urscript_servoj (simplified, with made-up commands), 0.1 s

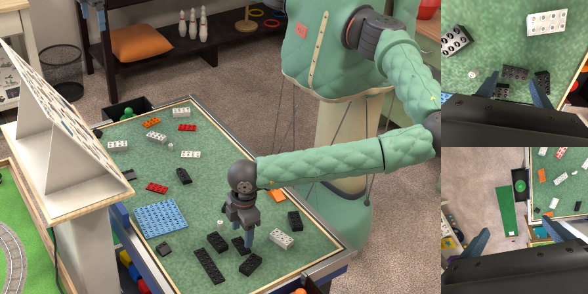R joints 104 59 -85 97 -81 105 -140, 774 -409 371, 0 0 -100, 0 100 0, 110. L joints 95 60 -107 98 91 -77 26, 790 428 60, 0 0 -100, 19 98 0, 64. Torso joints 557. Base. Camera 1488 1255 1198, -48 -63 -61, -80 60 1
right: servoj([1.8158, 1.0292, -1.4875, 1.6935, -1.4103, 1.8396, -2.4508])
right: rq_move(0)
left: servoj([1.6653, 1.0481, -1.8682, 1.7092, 1.5795, -1.3466, 0.4616])
left: rq_move(107)
set_torso([0.557])
set_base([0.000, 0.000, 0.0000])

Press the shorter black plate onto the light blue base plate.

left: servoj([1.6617, 1.0477, -1.8683, 1.7076, 1.5774, -1.3435, 0.4611])
set_base([0.000, 0.000, 0.0002])
